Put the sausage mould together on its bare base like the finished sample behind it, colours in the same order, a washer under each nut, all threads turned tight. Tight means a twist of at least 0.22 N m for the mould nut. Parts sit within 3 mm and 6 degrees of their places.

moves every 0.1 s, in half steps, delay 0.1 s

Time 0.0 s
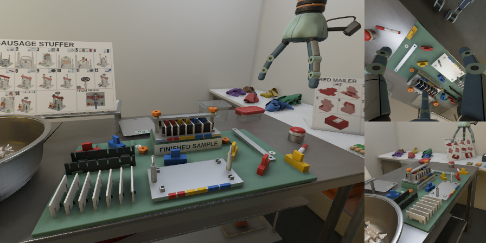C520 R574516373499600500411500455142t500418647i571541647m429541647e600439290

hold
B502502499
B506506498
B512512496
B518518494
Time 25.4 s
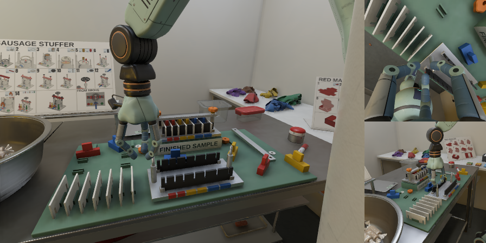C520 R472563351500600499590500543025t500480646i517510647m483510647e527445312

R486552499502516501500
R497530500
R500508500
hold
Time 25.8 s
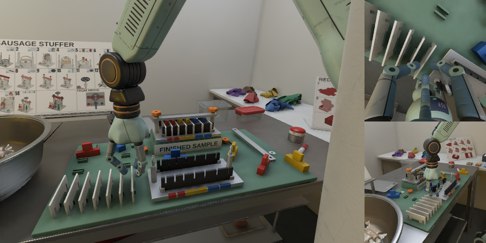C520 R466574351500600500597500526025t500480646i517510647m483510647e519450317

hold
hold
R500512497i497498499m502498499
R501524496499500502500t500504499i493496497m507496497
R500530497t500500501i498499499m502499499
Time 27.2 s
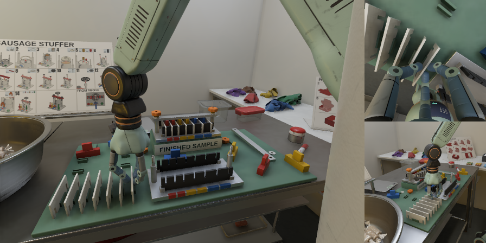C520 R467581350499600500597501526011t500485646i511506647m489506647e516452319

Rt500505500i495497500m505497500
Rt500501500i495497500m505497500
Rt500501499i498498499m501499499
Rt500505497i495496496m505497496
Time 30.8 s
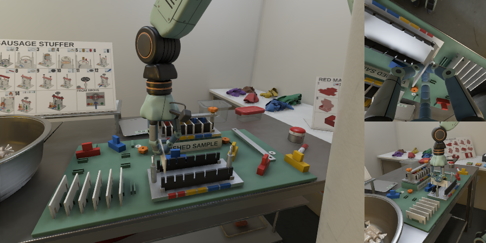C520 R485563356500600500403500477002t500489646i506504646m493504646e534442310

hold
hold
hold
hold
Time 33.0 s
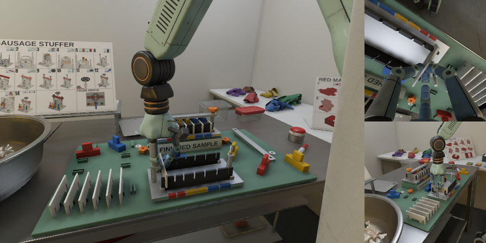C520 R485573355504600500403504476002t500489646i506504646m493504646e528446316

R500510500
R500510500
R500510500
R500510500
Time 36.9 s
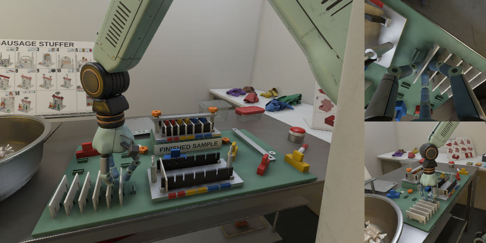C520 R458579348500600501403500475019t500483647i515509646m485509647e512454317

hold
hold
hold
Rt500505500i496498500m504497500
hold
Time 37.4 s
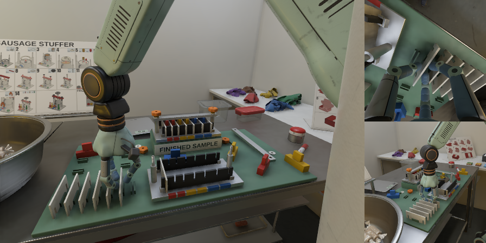C520 R458580348500600501403500475019t500483647i515509646m485509647e512455318

Rt500506500i496498500m504497500
Rt500505500i496497500m505498500
Rt500506500i496497500m505498500
Rt500500499i496497500m500500499
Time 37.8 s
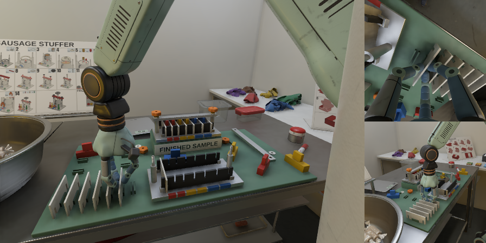C520 R458580348500600501403500475008t500489647i510507647m490506647e512455318

Ri495496499m499500499
Ri494496499
Rt500505498i497498498m503497499
Rt500509497i495496496m507495497
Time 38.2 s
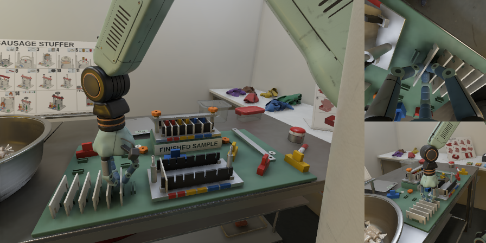C520 R458580348500600501403500475006t500487647i507505647m490506646e512455318

Rt500511496i493494494m510494495
hold
R500484500i493493495
R500458500t500508496m506494496
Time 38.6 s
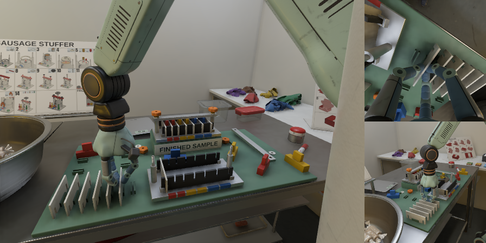C520 R458580348500600501403500475002t500490647i506505646m493506646e512455318

R506428502
R516408505
R535406511
R557418516
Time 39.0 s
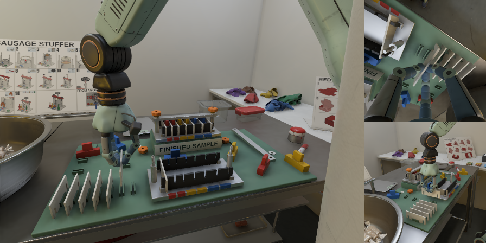C520 R460563349499600501403500475002t500490647i506505646m493505646e519448313

R579444521i494492495m506493496
R595474526498500499500
R595506526
R589534524
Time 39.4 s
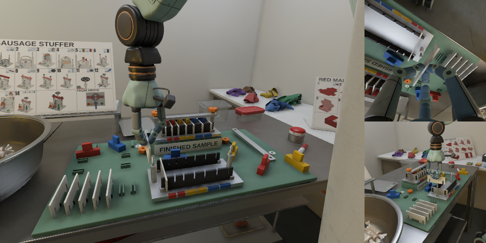C520 R478553354499600501403499475002t500490647i506505646m493505646e534441308

R569550517
R536554509
R512542505
R502520501
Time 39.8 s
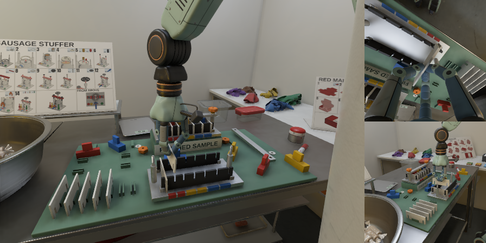C520 R491564357499600500403499475002t500489647i506505646m493505646e537441310

R500504500
R501500498i495492496m505493496
hold
hold
hold
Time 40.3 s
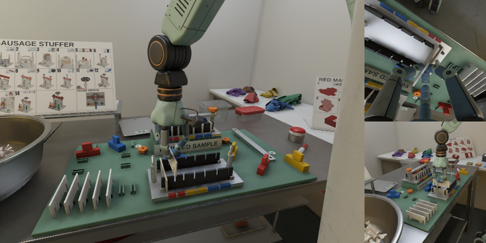C520 R491565357500600501403500475002t500489647i507504646m493505646e536442311

hold
R500502500503502497500
R500504500506502492500
R498506499508502491500
R498508499
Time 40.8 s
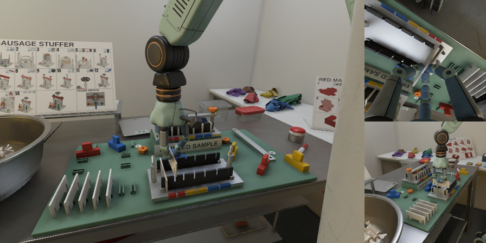C520 R491565357502600503403503476002t500489647i507504646m493505646e535442311

R500510500
R502512501
R500510500t500509495i496492496m504492496
R500510500
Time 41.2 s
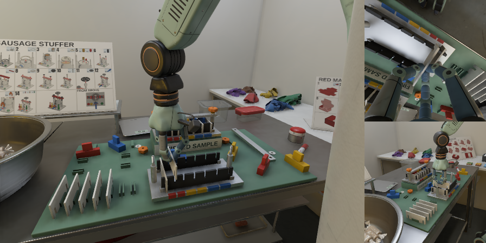C520 R491568357505600505403506476002t500489647i507504646m493505646e533443312

R500510500
R500512500
R500510500
R500510500
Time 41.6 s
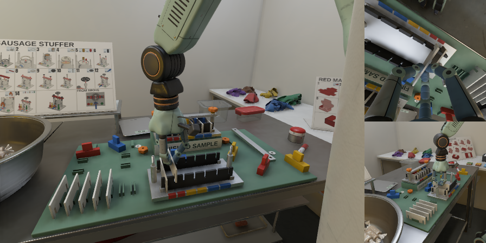C520 R491570357505600505403506476002t500489647i507504646m493504646e532443313

R500510500
R500510500
R500510500
R500512500
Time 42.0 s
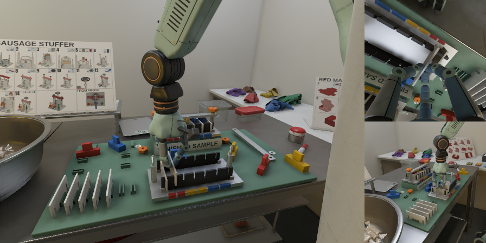C520 R491572357505600505403506477002t500489647i507504646m493504645e531444314

R502498501
R500490500
hold
R500500500
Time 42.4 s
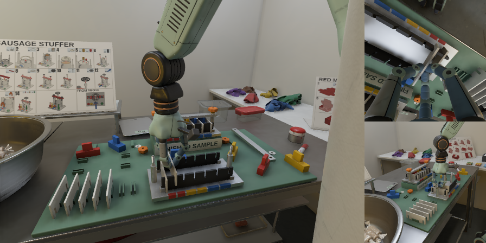C520 R491572357505600505403506477002t500489647i507504646m493504645e531444314

hold
hold
hold
hold
R500502500
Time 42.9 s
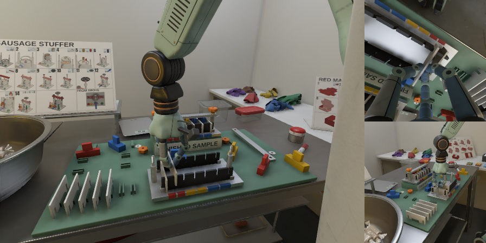C520 R491572357505600505403506476002t500489647i507504646m493504645e531444314

R500506500
R500510500
R500510500
R500510500
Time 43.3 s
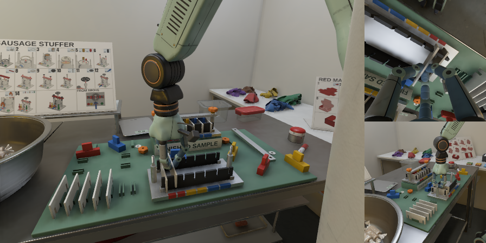C520 R491574357505600505403506476002t500489647i507504646m493504645e530445315

R500510500
R500510500t501510495m503493497
R500508500
R501508498
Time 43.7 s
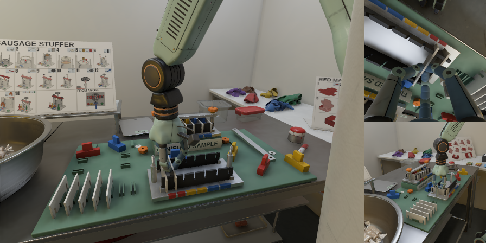C520 R491576357505600505403506476002t500489647i507504646m493504645e529446316

hold
R500500500
hold
hold
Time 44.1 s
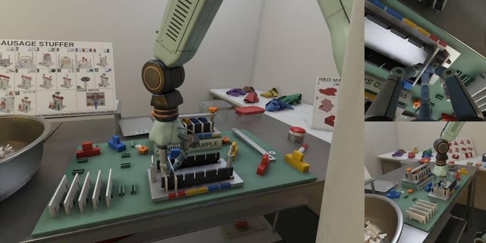C520 R491577357505600505403506476002t500489647i507504646m493504646e529446317

Rt500505497i498497498m502496498
Rt500501500i499500500m501500500
Rt500498500i502501500m498501500
Rt500496500i504502500m496502500
Rt500494500i508504500m493503500
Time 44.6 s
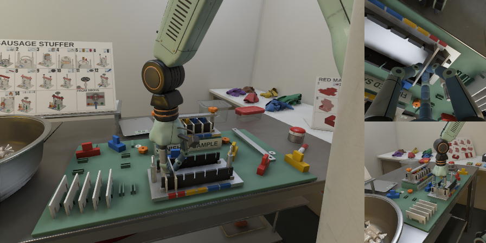C520 R491577357505600505403506476005t500487647i507505646m492505646e529446317

Rt500495499i509504500m492503500
Rt500498500i509504501m495502501
Ri508504501m498501501
R498488499i506504502
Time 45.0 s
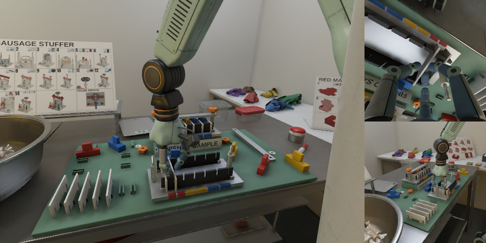C520 R491576357505600505403506476018t500482647i514507645m485508646e529446317

R498464499i505504502
R490440497i501502501
R477424494i497499500
R452432489499498502500
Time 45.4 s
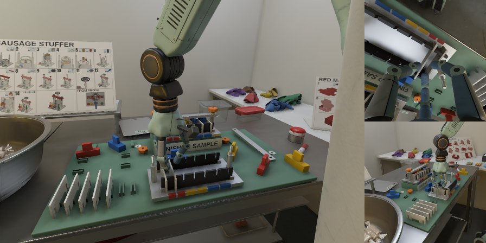C520 R490569357504600505403505476023t500482647i519511647m485508647e532443313

R426456480497498503500i497498500
R411480476496500502500
R404494475496500505500
R404504475496498505500
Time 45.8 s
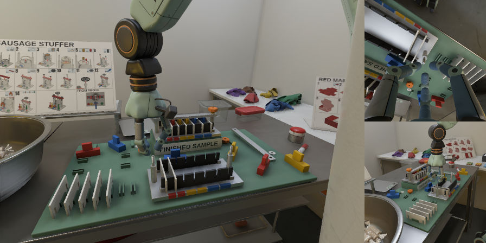C520 R476558353503600503403504476020t500482647i516509647m485508647e530443310

R407514478496498505500
R420534481
R440560485499500504500
R464570491
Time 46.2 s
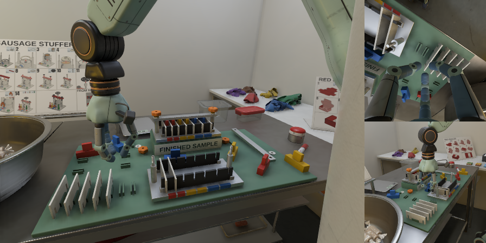C520 R456562347501600501403501475020t500482647i515509647m485508647e518449313

R487560497
R498540499499500502500
hold
R500502500
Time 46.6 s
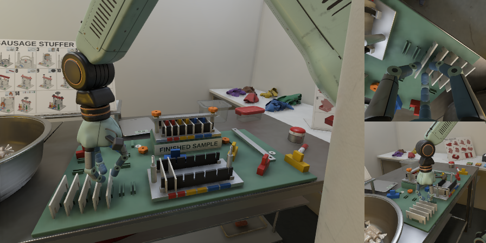C520 R451575346500600500403500475020t500482647i515509647m485508647e510455316

R500500500
hold
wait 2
R500510500
R498522499
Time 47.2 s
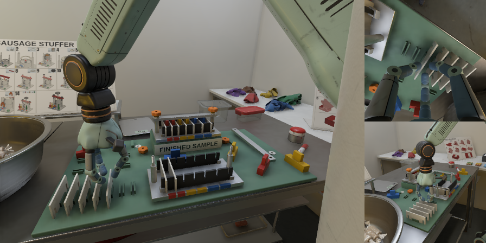C520 R451575346500600500403500475020t500482647i515509647m485508647e510455316

R498526499
R500522500
R502514501
hold
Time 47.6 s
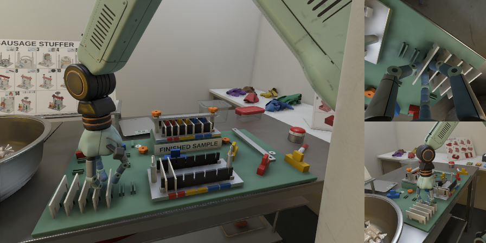C520 R451580346500600500403500475020t500482647i515509647m485508647e508457317

R500500500
hold
Rt500506500i495497500m505498500
hold
Rt500506500i494497500m505497500
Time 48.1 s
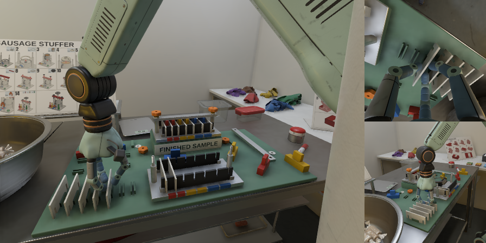C520 R451581346500600500403500475015t500485647i513508647m487508647e508457318

Rt500506500i494497500m505497500
Rt500501499i494497499
Ri499499499m505497499
Rm506496499
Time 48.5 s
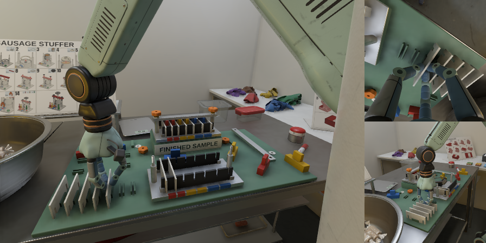C520 R451581346500600500403500475006t500488648i508506648m491506648e508457318

Rt500507498i495496498m504497498
Rt500510496i490494495m506496496
Rt500512495i488492493m507495494
R500496500t500510495i490492494m508494494
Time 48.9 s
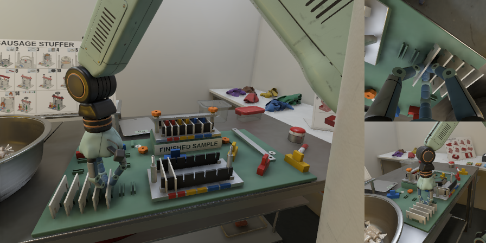C520 R451581346500600500403500475002t500489647i506505647m493505647e508457318

R500476500t500509496i491492494
R502450501
R507426501
R513412503
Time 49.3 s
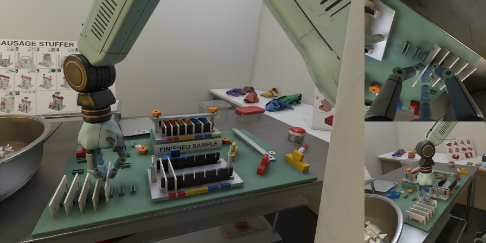C520 R451573346499600500403500475002t500489647i506505647m493505646e510455316

R529412508
R548422514
R570446519i492492495m507493495
R585472523
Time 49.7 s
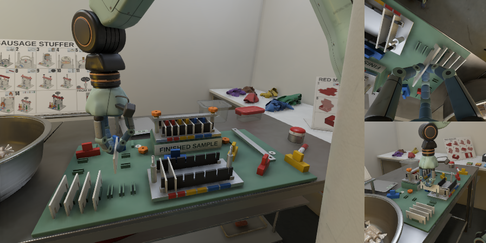C520 R459555348499600501403499475002t500489647i506505647m493505646e522446311

R591490525
R593498525
R596504525
R591510525
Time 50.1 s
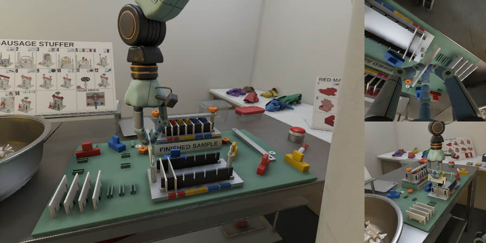C520 R480553354499600500403499475002t500489647i506505647m493505646e535441308

R580528522t500510495i493491494m507493495
R563546518
R536552509
R515546504
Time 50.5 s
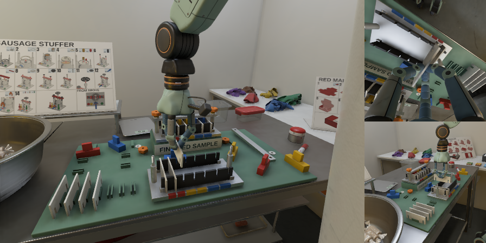C520 R496560358499600500403499475002t500489647i506504647m493504646e540440308

R504526501
R500508500
hold
hold
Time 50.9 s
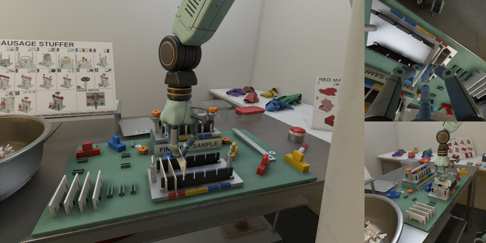C520 R497565359500600500403500475002t500489647i506504647m493504646e538441311

hold
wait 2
R500502500500500497500
R499504502499500494500i494491495m506493496
R499508502499500494500
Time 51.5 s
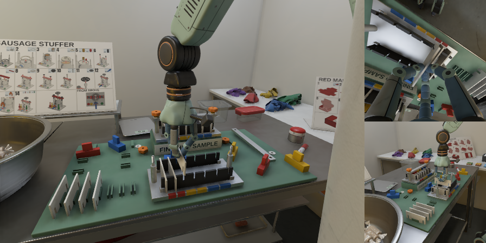C520 R497565359501600500403501475002t500489647i506504647m493504646e537441311

R500510500
R500510500
R500510500
R500512500
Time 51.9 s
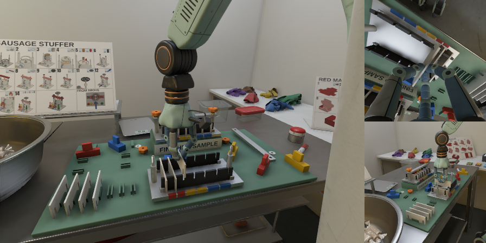C520 R497567359503600500403503475002t500489647i506504647m493504647e536442313

R500512500
R500510500
R500510500
R500510500
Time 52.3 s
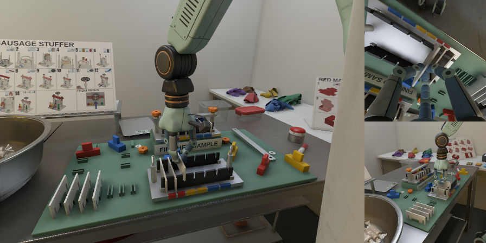C520 R497570359503600500403503475002t500489647i506504647m493504647e535443314

R500510500
R500510500m505493495
R500510500
R500510500
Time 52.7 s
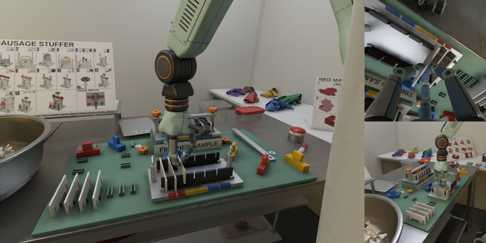C520 R497572359503600500403503475002t500489647i506504647m493504646e534444315

R500510500
R500512500
R500512500
R500510500
